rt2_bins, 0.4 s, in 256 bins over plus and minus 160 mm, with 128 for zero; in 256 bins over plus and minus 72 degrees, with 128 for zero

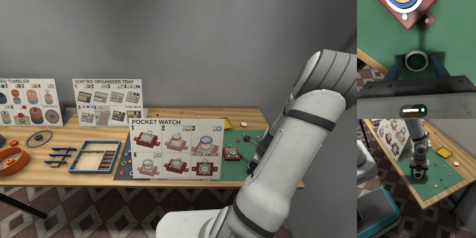R 373 -256 15, -1 1 -100, 74 -67 -1, 66. Base. Camera 6 146 716, 72 -3 -69, -5 -100 0

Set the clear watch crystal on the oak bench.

0 129 129 154 128 128 126 102 128 128 128
